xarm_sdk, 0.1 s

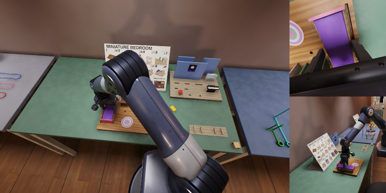R 405 414 66, -1 0 -100, 0 100 0, 67. Base. Head 5 55. Camera 13 162 787, 57 5 -82, 10 -100 0
arm.set_servo_cartesian([404.8, 414.1, 65.8, -179.8, -0.5, 180.0])
arm.set_gripper_position(519)
base.move(0.0, 0.0, 0.0)
head.move(5.5, 55.2)

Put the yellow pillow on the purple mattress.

arm.set_servo_cartesian([400.2, 409.7, 86.6, -179.8, -0.5, 179.2])
base.move(0.1, 0.0, 0.0)
